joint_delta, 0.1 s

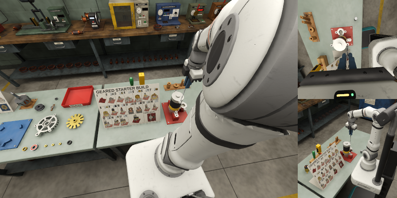R joints 31 -9 127 0 62 65, 335 -167 366, 1 0 -100, -99 10 -1, 8. Torso joints 559. Base. Head -15 53. Camera -5 131 782, 58 -15 -80, -26 -97 0

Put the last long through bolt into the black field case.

R500510517500473500492 B500500500 E500500
